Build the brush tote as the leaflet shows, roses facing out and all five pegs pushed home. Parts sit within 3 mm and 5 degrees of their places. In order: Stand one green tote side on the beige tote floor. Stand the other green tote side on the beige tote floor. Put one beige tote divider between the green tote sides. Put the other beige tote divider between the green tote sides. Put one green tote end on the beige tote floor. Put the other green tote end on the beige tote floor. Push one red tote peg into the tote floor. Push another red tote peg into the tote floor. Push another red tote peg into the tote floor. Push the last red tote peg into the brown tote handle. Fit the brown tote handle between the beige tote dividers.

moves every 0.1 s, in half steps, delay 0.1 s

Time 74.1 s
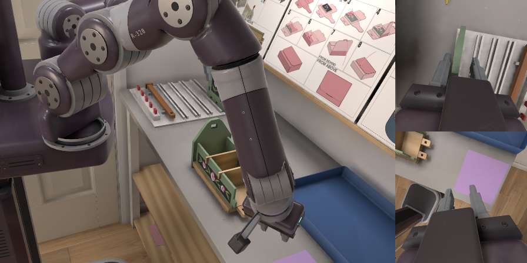C532 R547641388527587542582501443034e500532382 L528655591523591465409507459041e471578564

hold
hold
hold
L498490499
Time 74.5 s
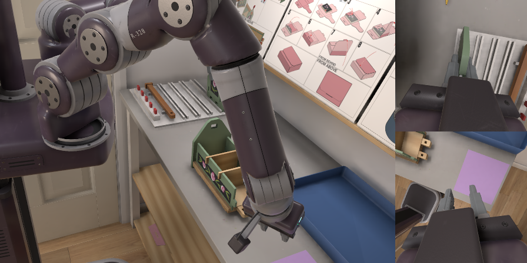C532 R547641388527587542582501443034e500532382 L528655590523591465409507459014e471578564

L493472498
L489454497
L488448495
L490458494
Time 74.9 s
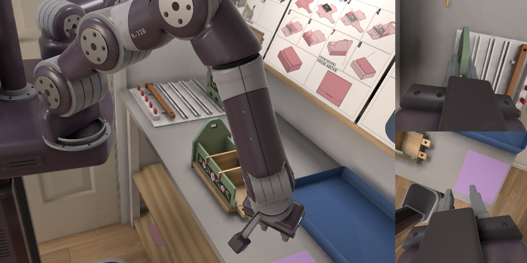C532 R547641388527587542582501443034e500532382 L527649590523591465409507459014e470572564

L493476498
hold
hold
L498498499
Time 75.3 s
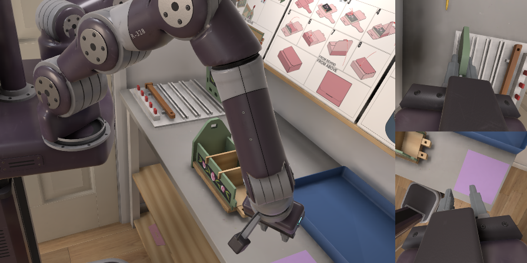C532 R547641388527587542582501443034e500532382 L526645590523591465409507459014e469566563

hold
hold
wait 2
L500498498
L499496496
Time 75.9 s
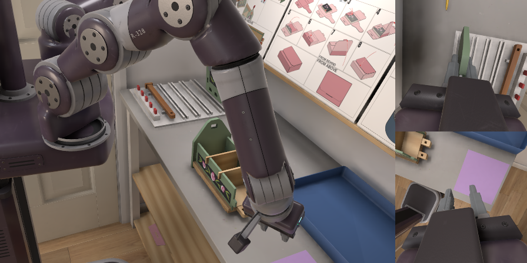C532 R547641388527587542582501443034e500532382 L526646590523591465409507459014e469566563

hold
hold
hold
L497496488498492499500
L499490471495484497500
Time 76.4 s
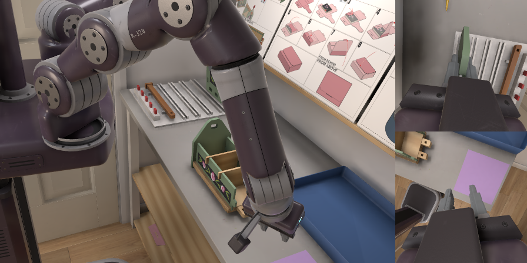C532 R547641388527587542582501443034e500532382 L526645589523591465409507459014e470566563

L502482450493470496500
L505476431488458495500
L506468408483444490500
L506462393480434486500
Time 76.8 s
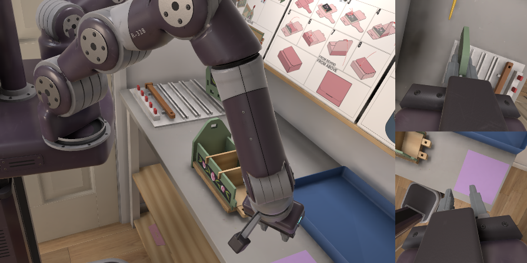C532 R547641388527587542582501443034e500532382 L528642578535588467423507436014e467547556

L505462389482430484500
L505462389483430484500
L503466398485434483500
L503470406490440484500
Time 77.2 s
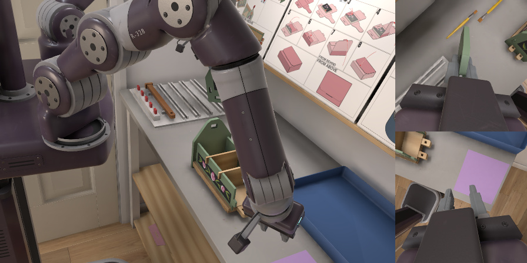C532 R547641388527587542582501443034e500532382 L530634555559579482466504406014e464530540

L507472414492444485500
L514472414495448487500
L517472413495452489500e495486404
L529472410496456493500e506486408
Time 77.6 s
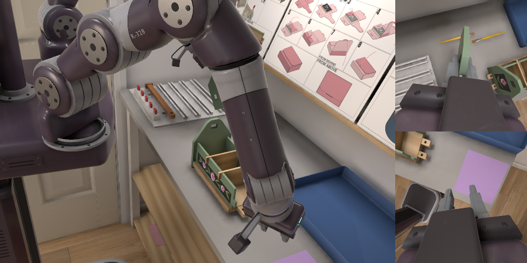C532 R547641388527587542582501443034e500532382 L533629537570571505505502400014e461525520

L540472405497462495500e517492411
Re500500500 L549474399496468499500e530490414
L551478392495474503500
L547486383494480508500
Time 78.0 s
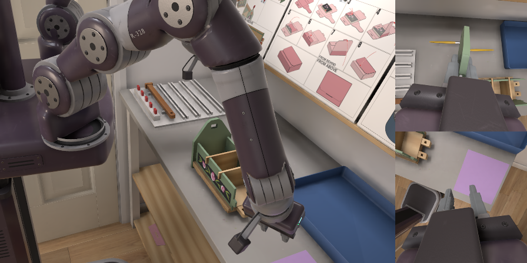C532 R547641388527587542582501443034e500532382 L542624516567571522532500405014e467523502

L537490377494484510500
L524498372493490512500
L515504370493494512500
L507508370491498515500
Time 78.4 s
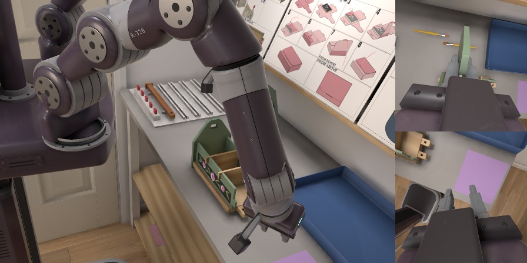C532 R548641388527587542582501443034e500532382 L549623490558578526541500409014e472526486

L502512370492500516500
L500514370490500517500
L500514370490500517500
L500516370492500516500
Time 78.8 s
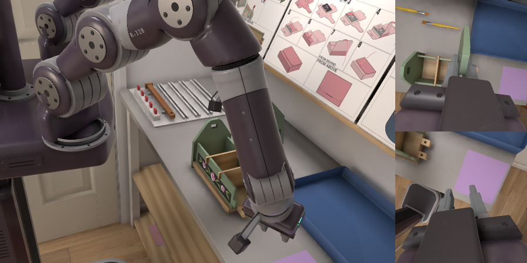C532 R547641388527587542582501443034e500531382 L549627461547586522542500409014e474535473

L499522372492500516500
L498544395493500512500
L500576434493500506500
L503596472
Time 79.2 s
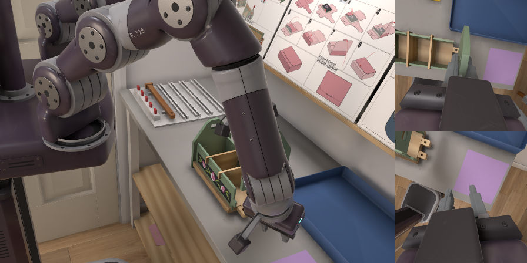C532 R547641388527587542582501443034e500531382 L549632438537591518542501409014e477547463

L503596495
L501580504
L500558506
L500536506
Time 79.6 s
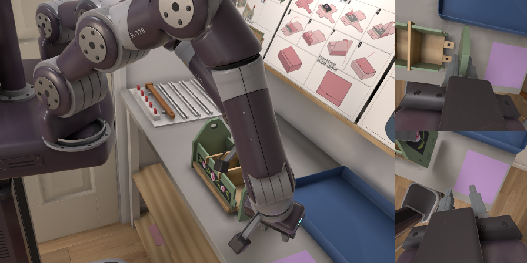C532 R548641388527587542582501443034e500531382 L549652434536592517542500409014e480562459

L500514506
hold
hold
hold
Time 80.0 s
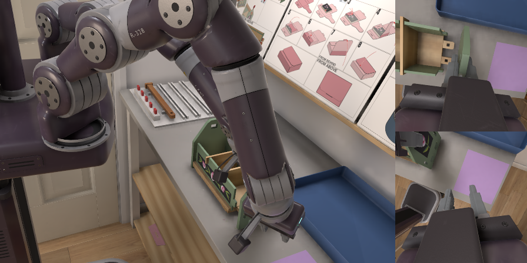C532 R547641388527587542582501443034e500531382 L549657434537592517542500409014e481565459

hold
hold
L497496505
hold
hold
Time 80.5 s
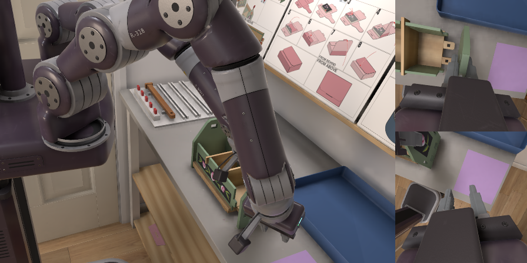C532 R547641388527587542582501443034e500531382 L550657435537592517542500409014e481565459

hold
L493502506500498502500
L492508510501496504500
L492508510
L494504508
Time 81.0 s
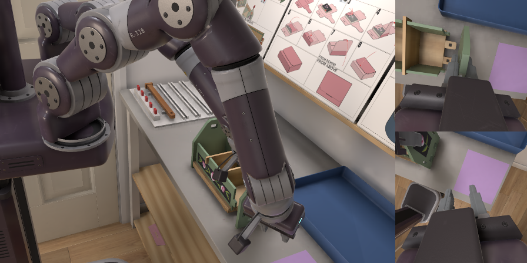C532 R547641388527587542582501443034e500531382 L549658436535592518543501410014e481566459

hold
hold
hold
L494502508
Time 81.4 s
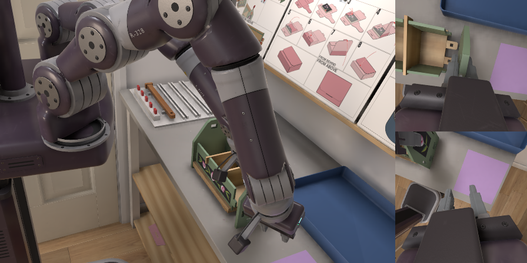C532 R547641388527587542582501443034e500531382 L549658436535592517544500410014e481565460

L493502512
L489502515
L490500517
L488500519
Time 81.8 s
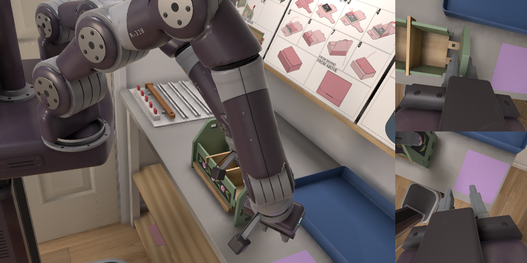C532 R547641388527587542582501443034e500532382 L548658438535592517544500410014e481564460

L488500519
L488500519
L488500519
L489500521
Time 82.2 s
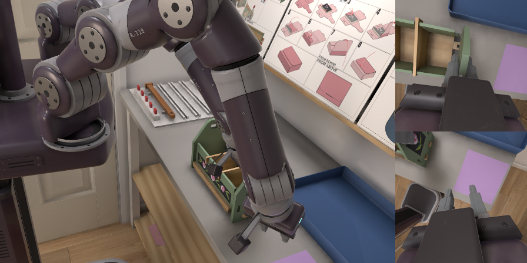C532 R547641388527587542582501443034e500532382 L546658441535592517544500410014e481561461

L490500519
L492500516
L491500513
hold
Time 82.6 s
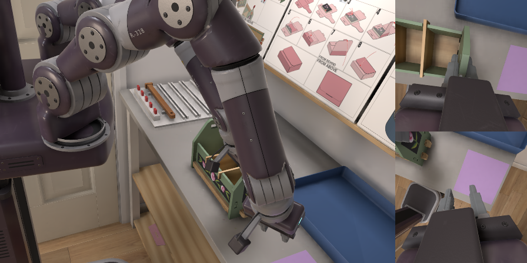C532 R547641388527587542582501443034e500532382 L545658444535592517544500410014e481558463

hold
L497500503
hold
L498498500500500500500
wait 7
L496498501500500500516
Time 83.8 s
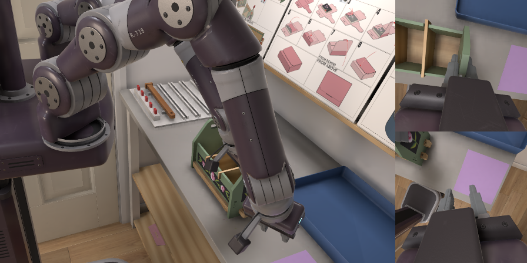C532 R547641388527587542582501443034e500531382 L545658445535592518544501410014e481557463

hold
hold
hold
L499498502
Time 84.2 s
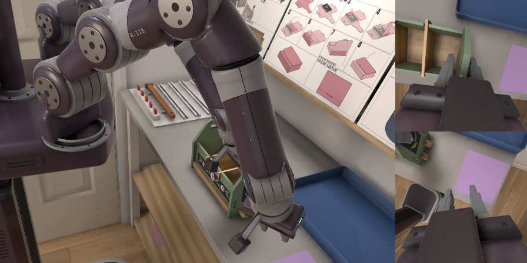C532 R547641388527587542582501443034e500531382 L544658445535592518544501410030e481557463

L499492502
L499474502
L497452503
L497426503
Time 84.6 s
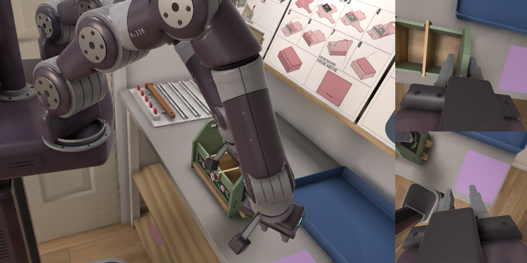C532 R547641388527587542582501443034e500531382 L545656445535592518544501410030e480556463

L497410503
L491418513
L485436524
L485458529
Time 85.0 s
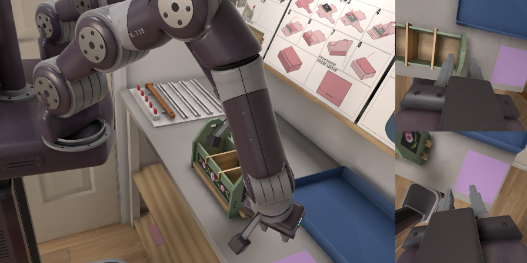C532 R547641388527587542583501444034e500532382 L544640446535592517543500410030e477544466

L486476526
L490490517
hold
hold
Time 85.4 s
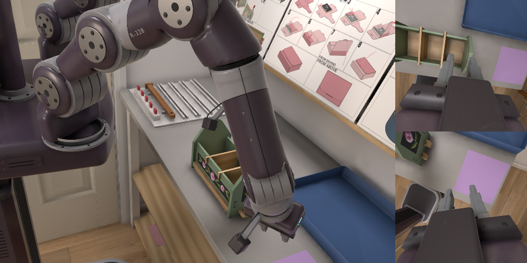C532 R547641388527587542583501444034e500532382 L542634450535592517543500410030e474538469

hold
hold
B500501502
B500509513
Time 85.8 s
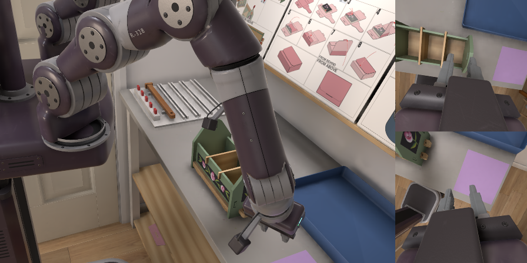C532 R548641388527587542583501444034e500532383 L542634450535592518544501410030e474538469

B501521530
B501531545
B501535551
B501532546
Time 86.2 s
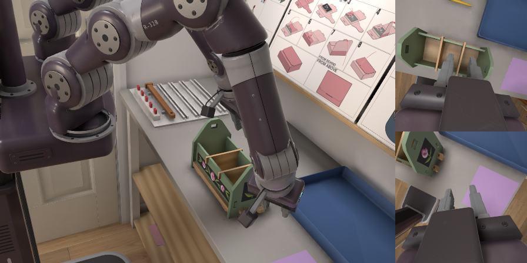C532 R551641410523587544588501452034e503531396 L539634471533592521552501415030e471537481

B501521531
hold
hold
hold
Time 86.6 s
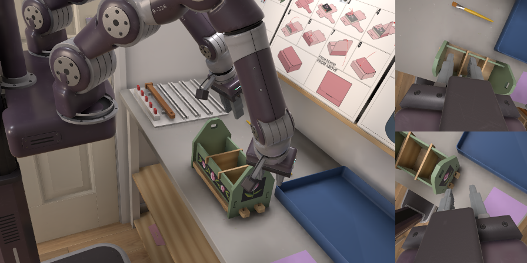C532 R551641427520587545591501458034e506532413 L535634488532592523558500419030e465538494

hold
hold
hold
hold
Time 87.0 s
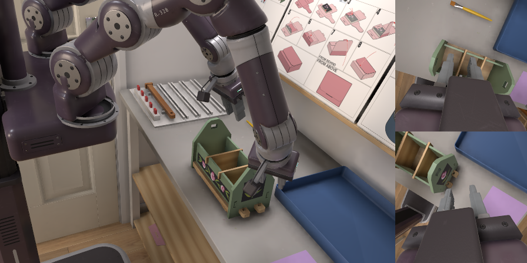C532 R551641427520587546591501458034e506531413 L535634487531592523558501419030e466538494

hold
hold
hold
R477498514500502500500 L481500515
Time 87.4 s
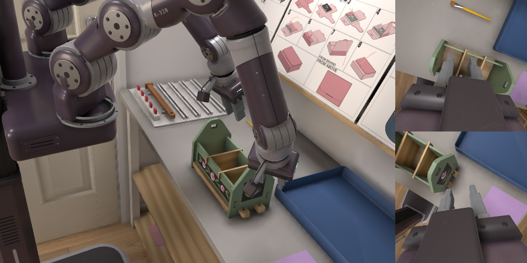C532 R551641426520587546591501458034e506532413 L535634487531592523558501419030e466538494

R455500526500506500500 L460502531500502500500
R428502541500510500500 L438504549
R408504554500512500500 L423508565500504500500
R401508572498514500500 L417512581503504495500
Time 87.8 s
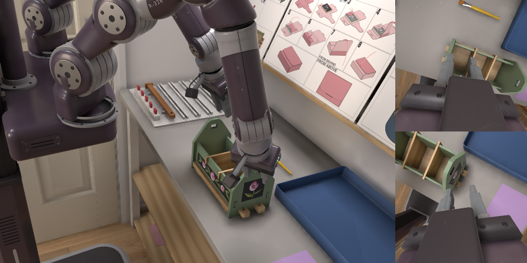C532 R538642434523587544588501452034e502527416 L525635496532592523557500418030e461530499

R402512586498514500500 L416516591508504490500
R410514601498514500500 L417520597509504487500
R418516609500516500500 L421522598508504490500
R425516614500516502500 L424524601508504490500
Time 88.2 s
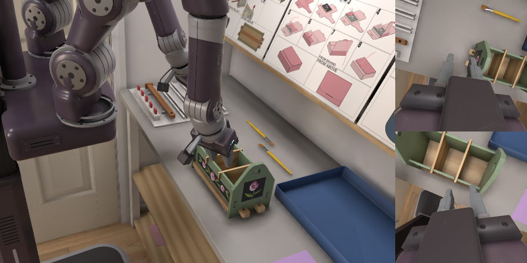C532 R522644451527587541583500444034e498525426 L510638513540588526554500416030e456526505

R430516616500516502500 L429526604508504490500
R433516618500514500500 L432528606508504490500
R433516618502514500500 L432528606506502490500
R433516620502516501500 L431526604506502492500
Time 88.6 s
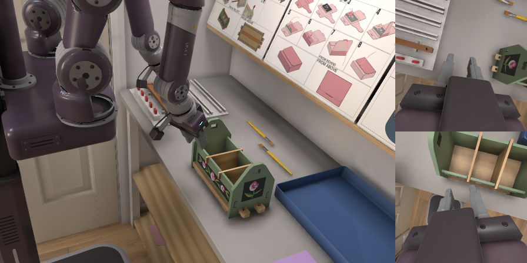C532 R507649474531588535576500435034e492528451 L496644535547584528551500414030e447529517

R436516623502516501500 L433526603505504495500
R441516626502514501500 L434526605503504495500
R443516628502514501500 L434526605503504497503
R445518627502516501500 L434526605502502500500
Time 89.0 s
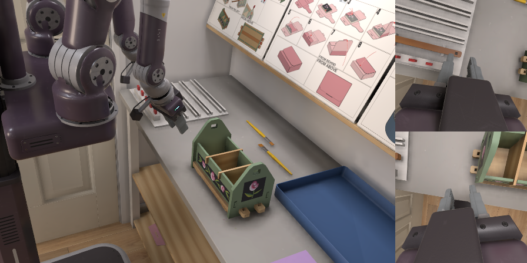C532 R495653499535589531568499427034e476532477 L482650556551581527548499412032e438535532

R446518629502516501500 L434526605501502504500
R446516629502514501500 L434526605498502509500
R446516629502514501500 L432526606497504513500
R447518627502514501500 L429528604496504516500
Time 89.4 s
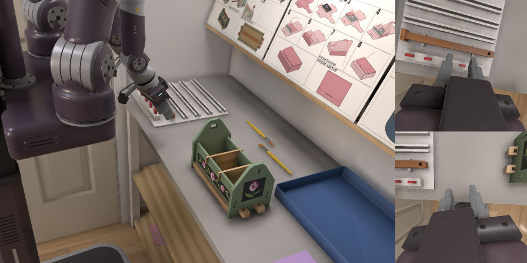C532 R484657524538589526559498419034e460537494 L468656578549584524546499411033e431539551

R447518627503514503500 L429528604495502520500
R447516627503514503500 L432528599493502522500
R447516627502516501500 L439528587493502522500
R450518620502514501500 L459532558496500516500
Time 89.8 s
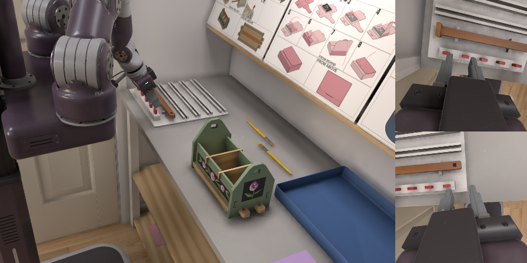C532 R473661550540589521549498413034e450545507 L453663598538591517543499410033e425543569

R454522604502512501500 L483532529500500508500
R470526569504508501500 L497518511
R486528536504504501500
R496518516 L500498498
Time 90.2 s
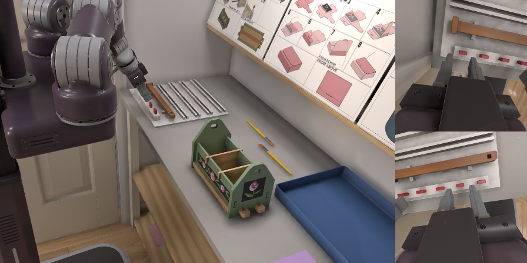C532 R465668568541589518542499409034e443562514 L450669604534593515542500409033e424547577

L500498498
hold
hold
hold
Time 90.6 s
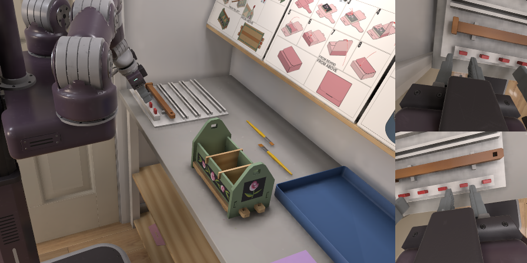C532 R465669569541589519542500409034e443563515 L450669604533593516542500409033e424547577

hold
R501498498 L501498496
R503498497 L500498494
hold
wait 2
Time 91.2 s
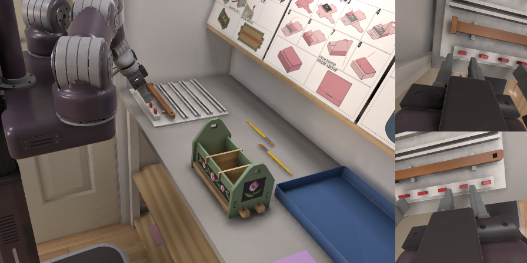C532 R465669569541589519542500409034e443563515 L450669603533593516542500409033e424547577

R500512494 L503512497
R503528489498500500496 L508526498501502498497
R503534489 L506530499
R501528496 L501524498
R500514498 L499514496
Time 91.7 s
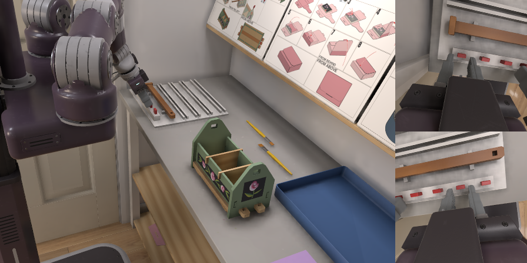C532 R466674568541590518542499409030e444568515 L451674604534593516542500409030e425553578

hold
hold
R499498496
R500498498500500500470 L500498498500500500470
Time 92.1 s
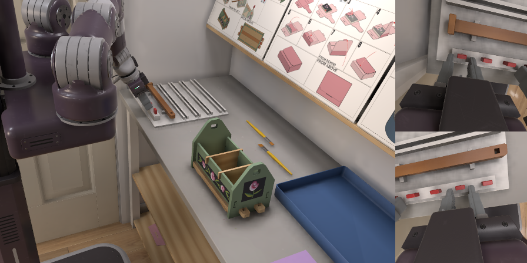C532 R466676568541590518542499409030e444569515 L451675603535593516542500409030e425554578

R500498498
hold
hold
R499494496 L499494496
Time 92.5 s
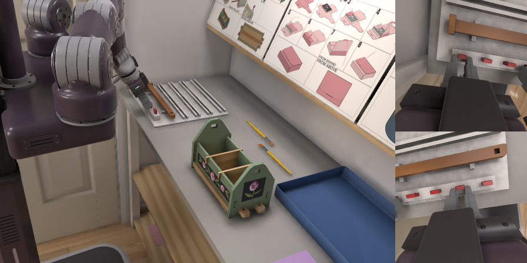C532 R466676568541590518542499409017e444569515 L451675603535593516542500409017e425554578

R500478498 L500476498
R500458498 L500458498
R499452496 L500452498
R499458496 L499460496
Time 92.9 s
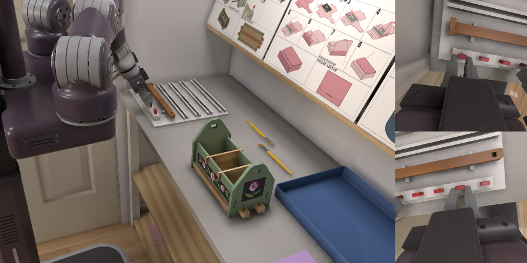C532 R466669568541590518542499409017e444563514 L451669604534593516542500409017e424548577

R500476498 L499476496
R500492498500500498500
R500498498
R500498498
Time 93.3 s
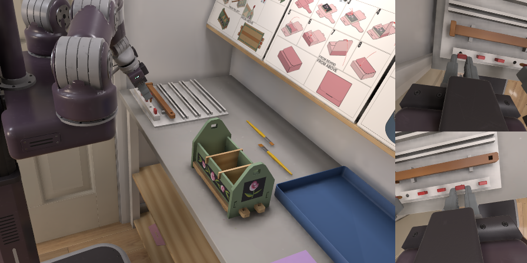C532 R466666568541589518542499409017e444561514 L451666603534593516542500409017e424545576

R501498496
R504498484 L504496491500502500500
R509496471500498500500 L509498485500506500500
R520494448500496500500 L512498483500508500500
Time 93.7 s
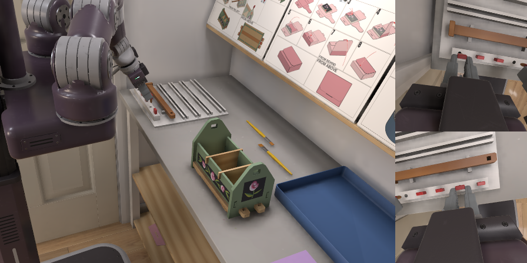C532 R466666567541589518543499410017e444560514 L452666603535593515541500409017e424545576

R530494424500496500500 L513498478500508500500
R539494401500494500500 L521496468500512500500
R543494384500494500500 L531498457500518500500
R545494375500494500500 L540498445500524498500
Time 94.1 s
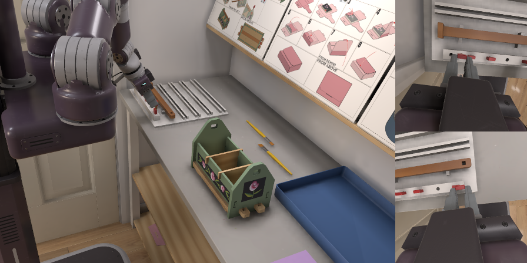C532 R473665550540589521547499412017e448552510 L455666598535593512533500406017e427545574

R546494373498494500500 L547498434500530498500
R549494374498492499500 L554496429500534500500
R551492374500492498500 L557496424500536500500
R549492374500494498500 L557498422500536498500
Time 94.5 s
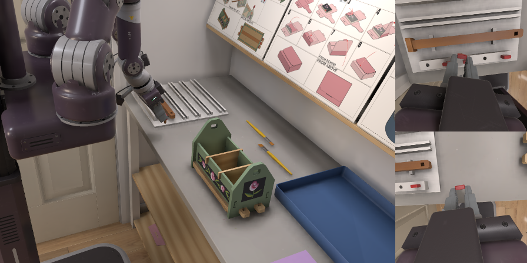C532 R483664525538589523552499415017e457544502 L466665584537593505512500401017e434544569

R549494374500494498500 L556498420500536498500
R549494376500490498500 L557496422498536499500
R552494378500486498500e597500436 L557496422498536499500e544502460
R554496377498478499500 L559498421500538498500
